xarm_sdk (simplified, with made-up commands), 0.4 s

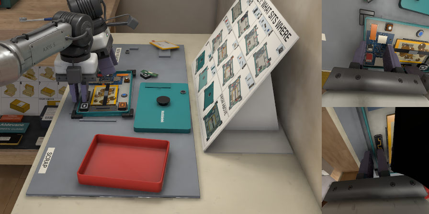R 519 95 31, 0 0 -100, 98 18 0, 13. L 559 220 53, 29 4 -96, 15 -99 0, 39. Base. Camera 850 -690 518, -13 84 -53, 99 16 1
right.set_servo_cartesian([519.4, 94.5, 30.6, 180.0, 0.2, 100.6])
right.set_gripper_position(118)
left.set_servo_cartesian([559.0, 220.3, 52.6, 180.0, -16.9, 8.9])
left.set_gripper_position(355)
base.move(0.0, 0.0, 0.0)

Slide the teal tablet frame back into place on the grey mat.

right.set_servo_cartesian([519.3, 94.3, 28.8, 179.9, 0.2, 101.1])
right.set_gripper_position(0)
left.set_servo_cartesian([559.2, 220.1, 52.6, 180.0, -16.9, 8.9])
base.move(0.0, -0.1, 0.0)
